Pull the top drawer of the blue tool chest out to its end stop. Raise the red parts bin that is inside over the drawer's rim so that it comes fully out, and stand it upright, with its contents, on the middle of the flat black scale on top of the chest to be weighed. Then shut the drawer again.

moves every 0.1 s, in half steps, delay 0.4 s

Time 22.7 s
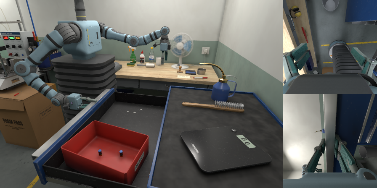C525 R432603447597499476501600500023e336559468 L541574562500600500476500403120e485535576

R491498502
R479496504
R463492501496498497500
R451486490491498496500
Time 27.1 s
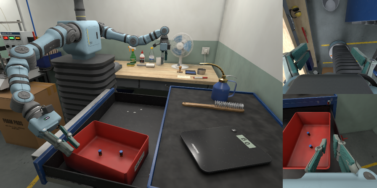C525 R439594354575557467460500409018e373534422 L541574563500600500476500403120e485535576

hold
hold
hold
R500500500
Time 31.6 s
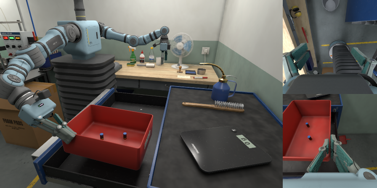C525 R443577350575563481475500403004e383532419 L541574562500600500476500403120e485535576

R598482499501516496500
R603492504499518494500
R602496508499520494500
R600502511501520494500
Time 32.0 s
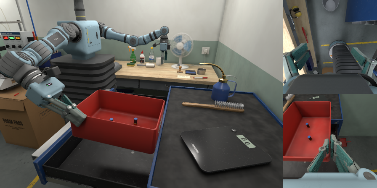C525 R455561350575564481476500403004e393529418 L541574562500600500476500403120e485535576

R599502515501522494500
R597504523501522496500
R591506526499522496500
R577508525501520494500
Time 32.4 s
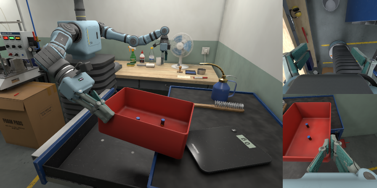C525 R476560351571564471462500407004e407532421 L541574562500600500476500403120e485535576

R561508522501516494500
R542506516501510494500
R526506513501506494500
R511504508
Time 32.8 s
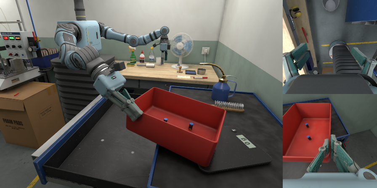C525 R497561355565563459447500415004e424533427 L541574562500600500476500403120e485535576

R502500502
hold
hold
hold
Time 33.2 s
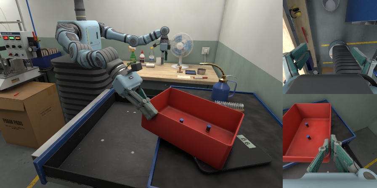C525 R507563358563562453439502421004e432532431 L541574562500600500476500403120e485535576

hold
R498500500
hold
hold
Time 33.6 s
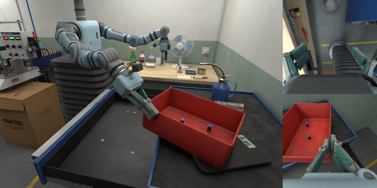C525 R507563358563562453439502421004e432532432 L541574562500600500476500403120e485535576

R500498500502502500500
hold
hold
R500504498498502498500
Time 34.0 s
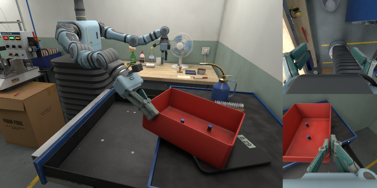C525 R507563358563562453439502421004e432532432 L541574562500600500476500403120e485535576

R503510494497502493500
R503514493496504491500
R503516493495506493500
R503512496497504495500
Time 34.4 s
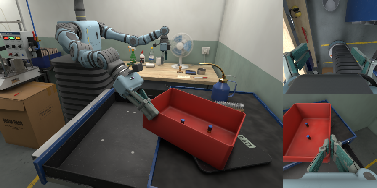C525 R507563358563562453439502421004e433531432 L541574563500600500476500403120e485535576

R500506500498500498500
hold
hold
hold
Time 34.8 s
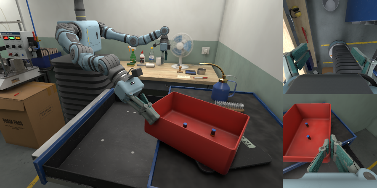C525 R508566356564557448436502423004e432534432 L541574562500600500476500403120e485535576

R500500500500500500540
R500500500500502500540
R500500502502502500540
R500500502502500500540
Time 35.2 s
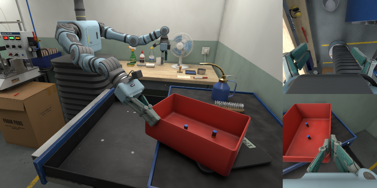C525 R508567356564556448436502423004e432534433 L541574563500600500476500403120e485535576

hold
hold
hold
hold
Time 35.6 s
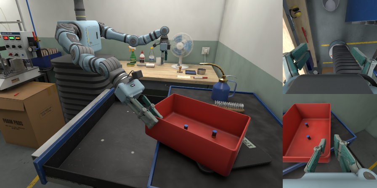C525 R508567356564556447435502424034e432534433 L541574563500600500476500403120e485535576

R498498500
R495490503
R490482508
R480468517
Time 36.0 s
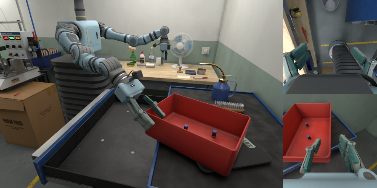C525 R508567356564556448436502423056e433534433 L541574563500600500476500403120e485535576

R475456524
R475460536505502497500
R479476547509506496500
R486500560516508493500
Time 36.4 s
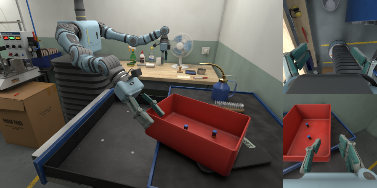C525 R507565357564556447435502424056e430537432 L541574563500600500476500403120e485535576

R495522568521510488500
R509544571525510485500
R520554565526508483500
R529556552524506482500
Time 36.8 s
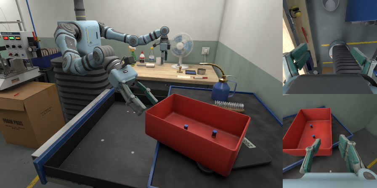C525 R502558364563556447433505426056e421545430 L541574563500600500476500403120e485535576

R532548535520504483500
R532530514512502490500
R529514498505500495500
R529504485501500494500
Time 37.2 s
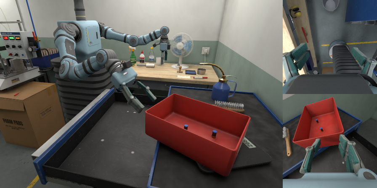C525 R502565379565558451429524433056e415554433 L541574563500600500476500403120e485535576

R530500479497500493500
R535502476494502491500
R536502474492504490500
R538502475492504490500
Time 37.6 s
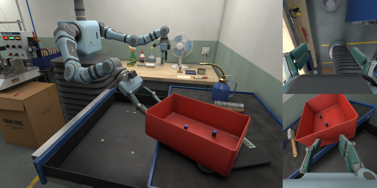C525 R509573382569557455430535438056e419557437 L541574563500600500476500403120e485535576

R538500475492502488500
R533500476494502491500
R528500481493504493500
R519500487495504495500
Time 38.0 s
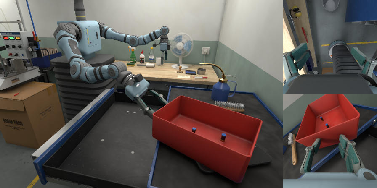C525 R517573377572551453432538437056e427553439 L541574563500600500476500403120e485535576

R512498492
hold
R498498500
R482498511
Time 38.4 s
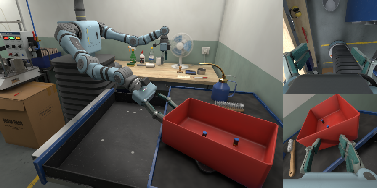C525 R524574372574544450434540437056e436546441 L541574563500600500476500403120e485535576

R465496522
R472496519
R488496508
hold
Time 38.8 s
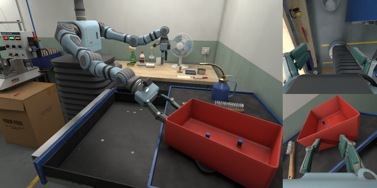C525 R526574372574543448433540437056e438543441 L541574563500600500476500403120e485535576

hold
hold
hold
R500496502e498494502 L498494500e500494500
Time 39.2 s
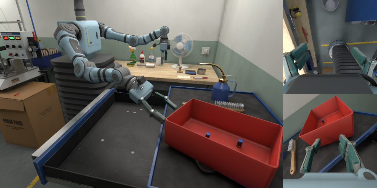C525 R521573375574543448433540437056e430553440 L541573563500600500476500403120e485535576

R500484502e498482502 L498482502e500482500
R500466500e498466500 L500466502e500466500
R498452500e498458498 L500454502e500456500
R498446502e498456498 L500448500e500452500
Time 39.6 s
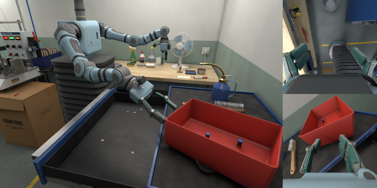C525 R521573375574543448433539437056e430553440 L541574563500600500476500403120e485535576

R500454502e498458500 L500454500e500456500
R500460500e500460500 L498460500e500460500
R500464500e500462500 L500464500e500462500
R500464500e498462500 L500464500e500462500
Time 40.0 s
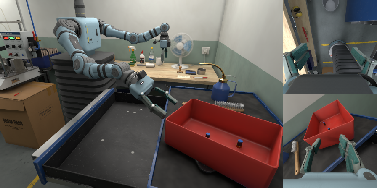C525 R521566375574543448433540437056e430547440 L541567563500600500476500403120e485529576

R500468500e500464502 L500468500e498466500
R500478500e500468502 L500480500e498474502
Re499484504
R500502502
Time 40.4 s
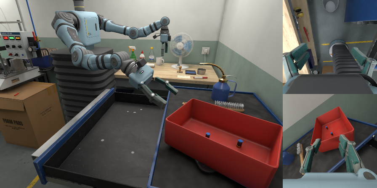C525 R521557375574543448433540437056e430538440 L541557563500600500476500403120e485519576

hold
hold
hold
R492502511500496498470
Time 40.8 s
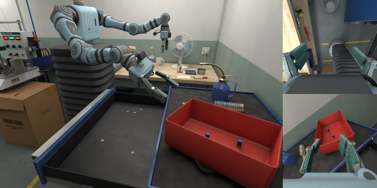C525 R521552375574543448433539437056e430531441 L541553563500600500476500403120e485514576

R483510525500494498500
R468522547502488500500
R457530565504484503500
R450534580504480503500
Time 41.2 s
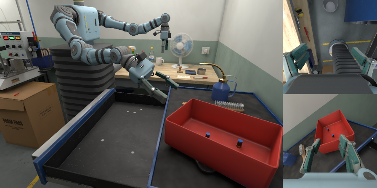C525 R521553375574543448433540437056e430532441 L541553562500600500476500403120e485514576

R444536589504478503500
R442534591506476503500
R442534591507476505500 L500498502
R441532592507476505500
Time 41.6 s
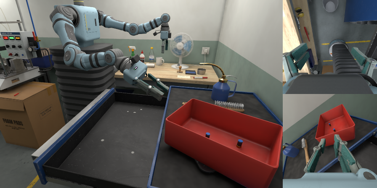C525 R515557384578543454438540433026e418540440 L541553562500600500476500403120e485514576

R439530592507476505500
R437530592507476507500
R437530592507476507500
R437528592509476508500
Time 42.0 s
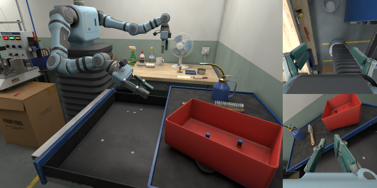C525 R502564403582547468448541425026e398546439 L541553563500600500476500403120e485514576

R435528591509476508500
R435526591509476508500
R434524589509476508500
R432522589510476510500
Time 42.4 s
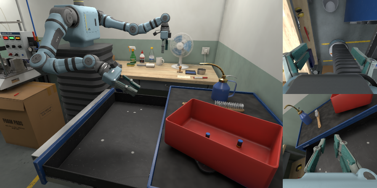C525 R489570422584551482458542419026e380544437 L541553563500600500476500403120e485514576

R430522588510476510500
R426522587510476510500
R424520587510474510500
R422518585510476512500
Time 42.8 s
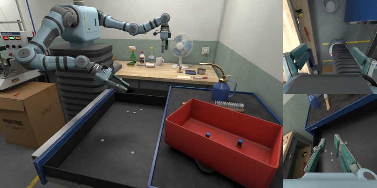C525 R474576441583555498469544416026e367537436 L541553563500600500476500403120e485514576

R420518578508478512500
R416518573508478514500
R413522569507478516500
R411530558504480519500
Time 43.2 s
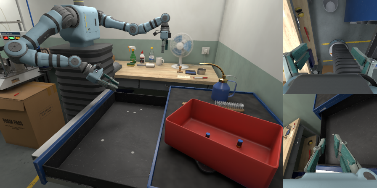C525 R459580459578560515480547414026e358530435 L541553563500600500476500403120e485514576

R412540544500482522500
R429556521493486525500
R451564503491490527500
R481554492492492521500
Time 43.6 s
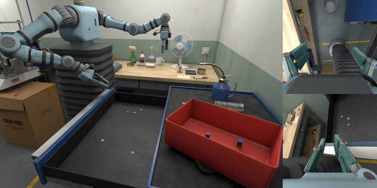C525 R441585475570566528488550414026e350524437 L541553563500600500476500403120e485514576

R511538486495494515500
R536518483
R554504482
R573500480
